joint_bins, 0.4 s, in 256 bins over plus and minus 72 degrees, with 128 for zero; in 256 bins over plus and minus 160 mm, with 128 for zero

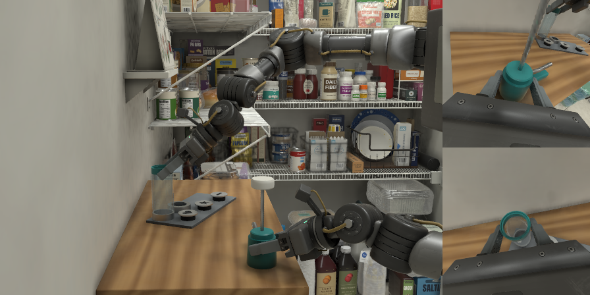R joints 93 32 -121 85 -28 -34 -45, 749 -269 130, 77 0 -64, 0 -100 0, 55. L joints 3 9 -27 109 -15 -37 -165, 533 32 41, 75 -54 -37, -58 -81 0, 58. Torso joints 789. Camera 670 1042 415, -5 -98 -17, -100 5 0

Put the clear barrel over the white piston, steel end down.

138 134 131 144 118 127 131 105 128 128 128 128 128 128 128 111 128
